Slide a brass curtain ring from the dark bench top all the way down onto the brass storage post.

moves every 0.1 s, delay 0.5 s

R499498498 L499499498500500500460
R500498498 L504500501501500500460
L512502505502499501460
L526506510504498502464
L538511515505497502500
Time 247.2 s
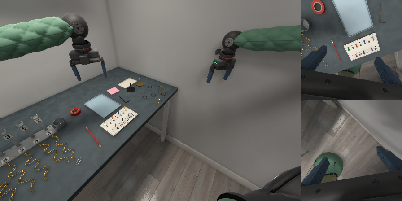C538 R599588406500600500596500529110e671509304 L428571384500600500596500529110e336532299

L546514519506497502500e533502535
L547515520506497503500e536500535
L546515519507497503500e537502534
L546516518507497502500e538505533
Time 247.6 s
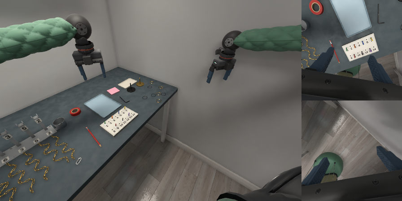C538 R599588406500600500596500529110e671509304 L432572386499600502595501530068e337533301

L545517518507496502500
R499498498 L546518519507496503500
L546518520507497503500
L546520519507497503500e546507529
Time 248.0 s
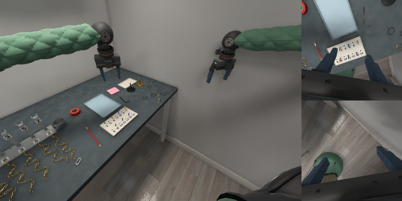C539 R598588406500600500596500529110e671509304 L453579395494599511594502534065e352532316

L543521518507497502500e545507526
L543522518507497502500e546511525
L542524517507497503500e548513524
L540526517507497503500e549514522
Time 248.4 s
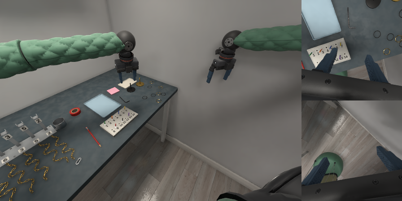C539 R598588406500600500596500529110e671509304 L470586402490598518592502539065e364533325

L539530517507497503500e549517520
R500498498 L536531516507497502500e546519517
L534536514507497502500e547522516
L529540512507497503500e543526513
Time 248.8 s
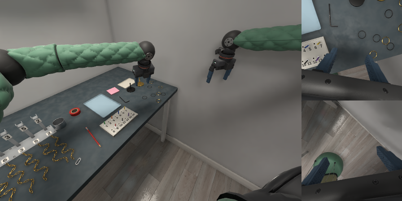C539 R598588406500600500596500529110e670508304 L491597411484595527590502544065e386537338

L522541510507497503500e537527510
L515540507507497502500e530524507
L507531503505498501500e521521505
L502520500503499501500
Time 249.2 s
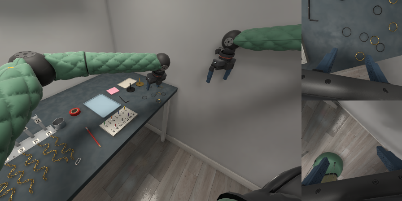C539 R598588406500600500596500529110e670508303 L505609417480592534588501548065e400540343

L499509500
hold
L500499499
hold
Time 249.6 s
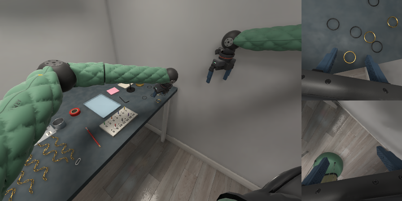C539 R598588405500600500596500529110e670508303 L514626421475588541586500552065e413548347

hold
hold
hold
L498497498
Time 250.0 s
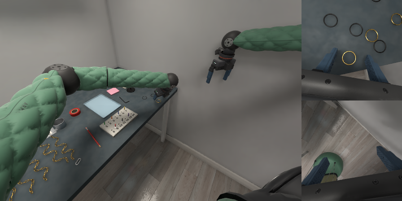C539 R598589405500600500596500529110e670508303 L514631421474587542585500552065e415553347

hold
L499497498
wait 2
L499503499501499500500
L498507499
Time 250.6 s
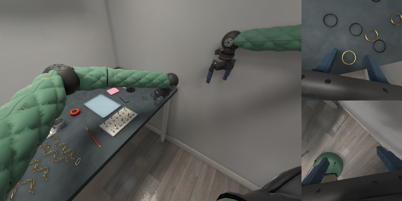C539 R598589405500600500596500529110e670508303 L514631421474587542585500552065e415553347

L498510499
L498510499
L499508498
L499506498
L500503499
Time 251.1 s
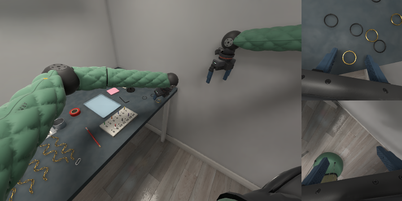C539 R598589406500600500596500529110e670508304 L514631421474587543585500553065e415553347

L499501499
L499499499
L499499499500500500466
hold
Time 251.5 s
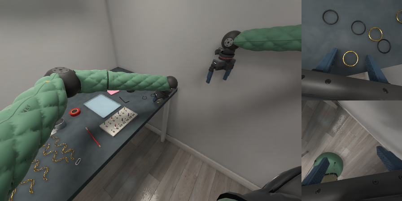C539 R598589406500600500596500529110e670508303 L513636421474587543585500553065e415556347

hold
hold
hold
hold
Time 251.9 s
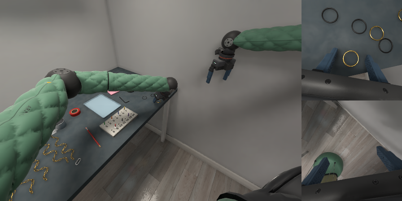C539 R598589405500600500596500529110e670508304 L513637421474586543585500553064e415557347

L500499499500500500493
hold
hold
hold
hold
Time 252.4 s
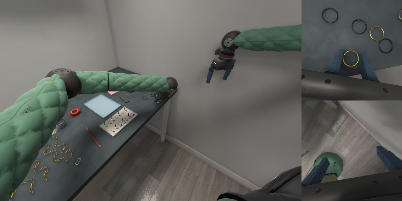C539 R598589406500600500596500529110e670508304 L513637421473587543585500553037e416557347

L499491499e506496501
L499481499
L497464502
L494453505
L487452517e498481499
L479463529e500484499
L472477540e502494500
L470489544e504503501
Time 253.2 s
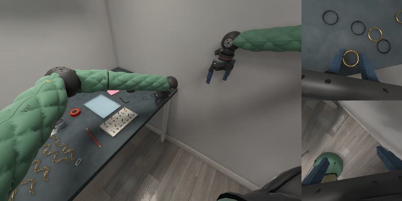C539 R598590405500600500596500529110e670509304 L513633421473587543585500553037e415553347

L469499546e507511502
L468501546e510514503
L469501545e513513503
L469500544e517513504
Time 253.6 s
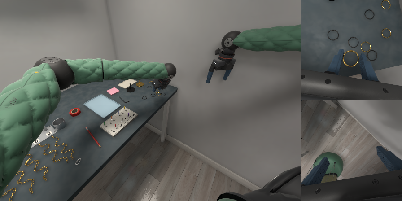C539 R598588406500600500596500529110e670508304 L507615431473587542585500553037e412544346

L468500545e519515503
L468501545501501500500e524519505
L472500540e527517505
L477502533e531515505
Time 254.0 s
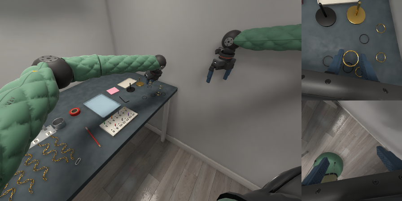C539 R598588406500600500596500529110e670508303 L496614448473587542585500553037e412546346

L483500525
L490497514
L495498505
L497498500
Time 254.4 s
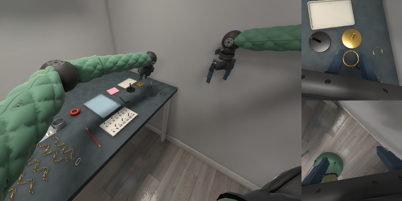C539 R598589405500600500596500529110e670509303 L483616467474587542585500553037e416550347

hold
hold
hold
hold
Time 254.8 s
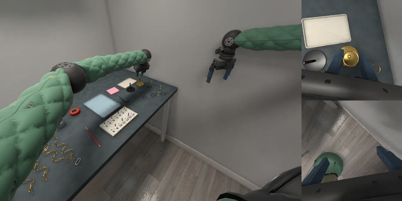C539 R598588405500600500596500529110e670508303 L476616479474587542585500552037e422552348

L500498498
hold
L500498498
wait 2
L499502498
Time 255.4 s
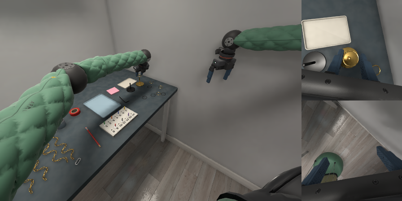C539 R598588405500600500596500529110e670508303 L476616479474587543585500552037e423552348

L499506498
L499513498
L499518498
L499522498
L499521498
L499520498
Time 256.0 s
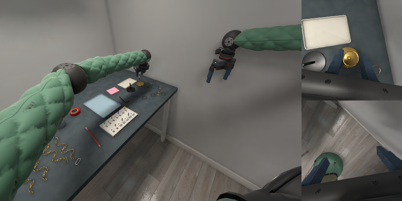C539 R598588405500600500596500529110e670508303 L476618479474587543585500552037e423553348

L499517498
L500513498
L500510498e519511501
L500507498
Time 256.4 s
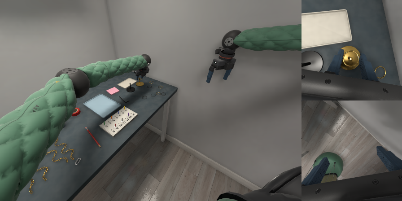C539 R598588405500600500596500529110e670508303 L476625479474587543585500552037e424557348

L499503498
hold
hold
hold
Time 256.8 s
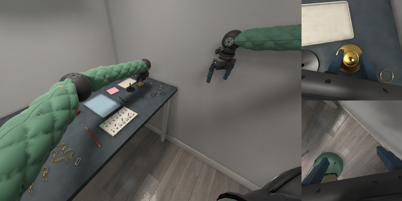C539 R598588405500600500596500529110e670508303 L476634479474587543585500552037e425562348

hold
L500498498500500500519
hold
hold
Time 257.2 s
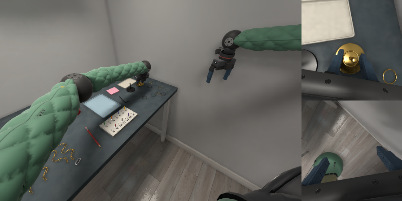C539 R598588405500600500596500529110e670508303 L475635479474587543585500552037e425563348

hold
L499497499
L499492499
L499484498
L499470498
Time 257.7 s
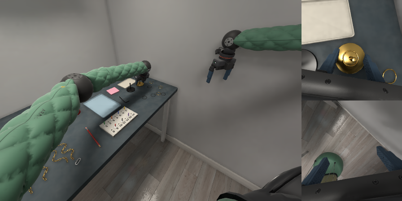C539 R598588405500600500596500529110e670508303 L476635479474587543585500552056e425563348

L499458498
Re495497508 L500452498e510481502
L499453498e511482502
L499453499e513482501
L498456499
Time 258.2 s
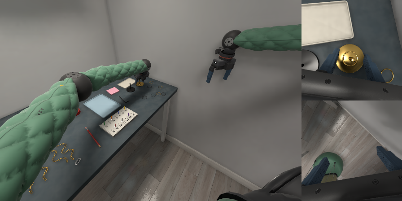C539 R598588405500600500596500529110e670508303 L475631479474587543585500552056e425561348

L499464498
L499477498
L499490498
hold
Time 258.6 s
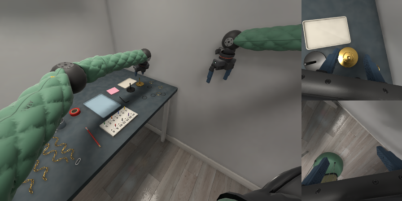C539 R598588405500600500596500529110e670508303 L476610479474587543585500552056e422549348

hold
hold
hold
L499497498
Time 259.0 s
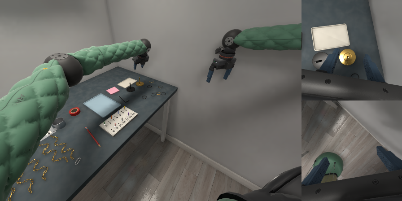C539 R598587405500600500596500529110e670508303 L475599479474587543585500552056e422543347

hold
hold
hold
hold
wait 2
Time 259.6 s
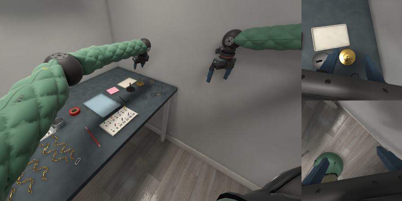C539 R598587405500600500596500529110e670508303 L475599479474587543585500552056e422543347

hold
hold
hold
hold
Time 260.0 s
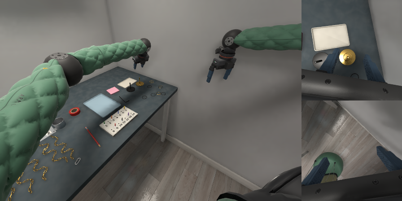C539 R598587405500600500596500529110e670508303 L475599479474587543585500552056e422543347

hold
hold
hold
hold
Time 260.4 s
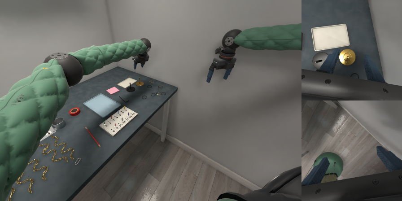C539 R598587405500600500596500529110e670508303 L476599479474587543585500552056e422543347

done
